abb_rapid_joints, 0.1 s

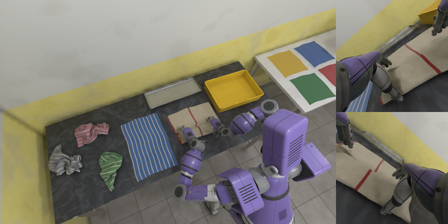R joints 116 15 -122 111 -153 80 -60, 508 9 44, 24 -1 -97, 97 -3 24, 96, tips 15 -12 123, 21 106 124, 3 106 126, -13 107 122. L joints 44 47 -35 121 13 -67 50, 517 201 43, 24 0 -97, -97 1 -24, 96, tips 15 9 124, 21 -103 125, 4 -103 125, -13 -104 122. Torso joints 430. Base. Camera 98 532 1308, 45 -19 -87, -38 -92 0
T_ROB_R: MoveAbsJ [115.9,14.6,-122.3,110.9,-153.5,80.1,-59.8], vmax, fine, tool0;
T_ROB_R: g_MoveTo 96.0;
T_ROB_R: Set_thumb [15.4,-11.9,122.7];
T_ROB_R: Set_index [21.3,105.8,124.2];
T_ROB_R: Set_middle [3.5,105.9,125.5];
T_ROB_R: Set_ring [-12.8,107.0,121.6];
T_ROB_L: MoveAbsJ [44.2,47.2,-35.2,121.0,12.5,-66.8,50.2], vmax, fine, tool0;
T_ROB_L: g_MoveTo 96.0;
T_ROB_L: Set_thumb [15.0,9.3,123.7];
T_ROB_L: Set_index [21.0,-103.1,125.1];
T_ROB_L: Set_middle [4.2,-103.2,125.0];
T_ROB_L: Set_ring [-12.7,-103.9,121.8];
Set_torso [429.7];
Set_base [0.0,0.0,0.0];

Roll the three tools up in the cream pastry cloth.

T_ROB_R: MoveAbsJ [115.3,14.4,-122.7,110.3,-154.1,79.9,-59.5], vmax, fine, tool0;
T_ROB_R: Set_thumb [15.4,-12.1,122.6];
T_ROB_R: Set_index [21.2,105.4,123.9];
T_ROB_R: Set_middle [3.5,106.2,125.5];
T_ROB_R: Set_ring [-12.7,106.7,121.1];
T_ROB_L: MoveAbsJ [43.6,46.9,-35.4,120.2,11.8,-65.9,50.3], vmax, fine, tool0;
T_ROB_L: Set_thumb [15.0,9.5,123.6];
T_ROB_L: Set_index [21.0,-103.3,125.1];
T_ROB_L: Set_middle [4.3,-103.3,124.9];
Set_base [0.0,0.1,0.0];
